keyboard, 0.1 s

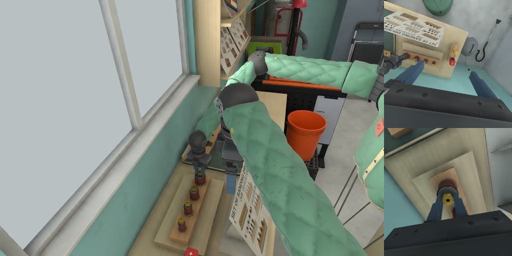R -19 912 864, 0 100 -1, 88 -1 -48, 26. L 80 476 446, 0 100 0, -26 0 -97, 110. Base. Camera 1058, -4 59 81, 100 6 0

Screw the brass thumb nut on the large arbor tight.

R> w1 z11
